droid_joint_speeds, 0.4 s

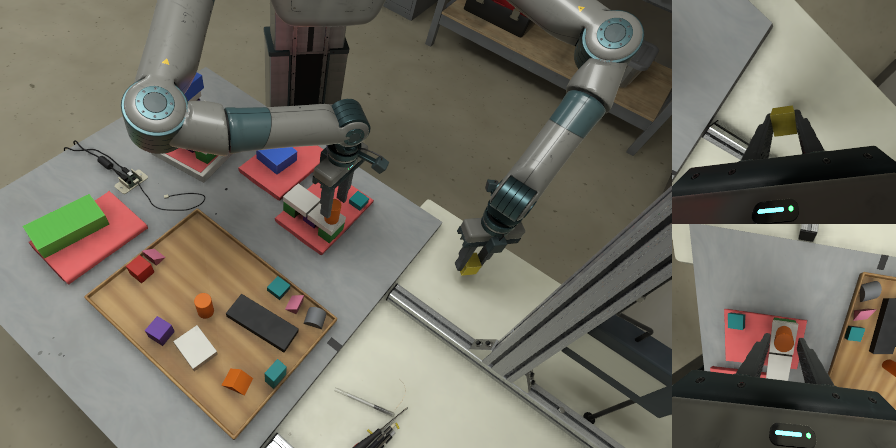R joints 72 22 -97 115 -111 84 56, 464 -36 137, 0 0 -100, 64 -77 0, 50. L joints 86 35 -124 86 -92 53 -130, 632 272 66, 1 0 -100, 5 100 0, 38. Torso joints 816. Base. Camera 1087 -263 1015, -53 21 -82, 21 97 11

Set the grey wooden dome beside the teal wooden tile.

[0.16, 0.10, 0.10, -0.32, 0.22, -0.03, -0.67, 0.57, 0.00, 0.00, 0.00, 0.00, 0.00, 0.00, 0.00, 1.00, 0.000, 0.000, 0.000, 0.000]
